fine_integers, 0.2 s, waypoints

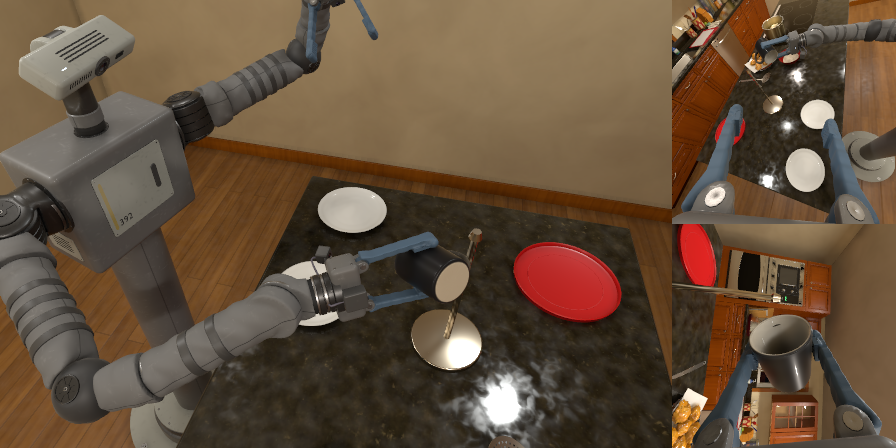R 770 38 350, 70 70 10, -27 14 95, 77. L 416 364 523, 55 -58 -60, -84 -37 -40, 124. Camera 899 -477 922, -37 63 -69, 86 51 0
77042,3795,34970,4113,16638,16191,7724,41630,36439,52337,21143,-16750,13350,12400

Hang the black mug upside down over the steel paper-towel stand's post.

77701,5858,36867,2009,16131,15159,6771,41609,36448,52344,21134,-16748,13359,12400
